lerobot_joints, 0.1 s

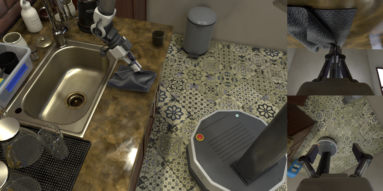R joints 115 0 67 0 -47 0, 680 -247 1053, 0 0 -100, 0 -100 0, 96. L joints 88 35 69 4 -58 1, 383 462 840, -48 -40 -78, 65 -76 -1, 3. Torso joints 825. Camera -226 796 1569, 51 -31 -80, -51 -86 1
{"right_j1.pos": 114.5, "right_j2.pos": 0.0, "right_j3.pos": 67.5, "right_j4.pos": -0.1, "right_j5.pos": -46.9, "right_j6.pos": 0.1, "right_grip.pos": 100, "left_j1.pos": 88.5, "left_j2.pos": 35.4, "left_j3.pos": 69.1, "left_j4.pos": 4.0, "left_j5.pos": -57.8, "left_j6.pos": 1.3, "left_grip.pos": 3, "t1.pos": 825.3}

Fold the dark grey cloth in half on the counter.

{"right_j1.pos": 114.6, "right_j2.pos": 0.0, "right_j3.pos": 67.5, "right_j4.pos": -0.1, "right_j5.pos": -46.9, "right_j6.pos": 0.1, "right_grip.pos": 100, "left_j1.pos": 86.1, "left_j2.pos": 32.8, "left_j3.pos": 66.7, "left_j4.pos": 7.7, "left_j5.pos": -57.7, "left_j6.pos": 0.6, "left_grip.pos": 0, "t1.pos": 825.5}
